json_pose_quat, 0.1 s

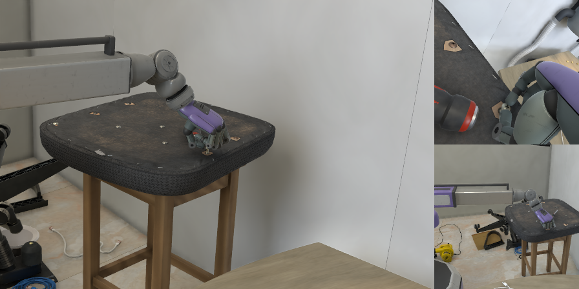R 554 728 205, -2 12 -99, 99 16 0, 0, tips 18 36 103, 19 59 102, 7 34 79, -8 31 71, -18 31 63. Camera 964 -712 783, -24 90 -35, 96 28 7
{"arm": {"position": [0.554, 0.728, 0.205], "rotation": [0.047, -0.648, -0.759, -0.041], "gripper": 0.000, "thumb": [0.018, 0.036, 0.103], "index": [0.019, 0.059, 0.102], "middle": [0.007, 0.034, 0.079], "ring": [-0.008, 0.031, 0.071], "little": [-0.018, 0.031, 0.063]}}

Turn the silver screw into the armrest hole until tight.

{"arm": {"position": [0.555, 0.728, 0.206], "rotation": [0.013, -0.437, -0.899, -0.007], "gripper": 0.001, "thumb": [0.018, 0.032, 0.104], "index": [0.018, 0.063, 0.103], "middle": [0.007, 0.034, 0.078], "ring": [-0.009, 0.030, 0.071], "little": [-0.017, 0.031, 0.063]}}
